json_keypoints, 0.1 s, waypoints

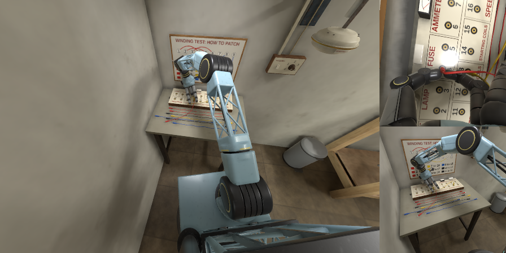R 889 51 54, -14 -36 -92, -98 18 8, 3, tips 0 -14 158, 30 126 155, 0 12 161, -30 127 155. Base. Camera 12 195 787, 58 -7 -81, -12 -99 0
{"arm": {"points": [905.8, 94.6, 165.1, 899.8, 49.4, 53.5, 877.5, 53.4, 55.4], "thumb": [0.0, -14.3, 158.4], "index": [30.3, 126.5, 155.3], "middle": [0.0, 11.7, 161.5], "ring": [-30.3, 126.9, 154.8]}, "base": [0.0, 0.0, 0.000]}

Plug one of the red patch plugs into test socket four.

{"arm": {"points": [905.4, 94.4, 152.6, 898.5, 49.7, 41.1, 878.8, 53.2, 42.6], "thumb": [0.0, -0.1, 149.1], "index": [30.3, 126.7, 155.2], "middle": [0.0, -12.4, 144.8], "ring": [-30.3, 126.5, 155.2]}}
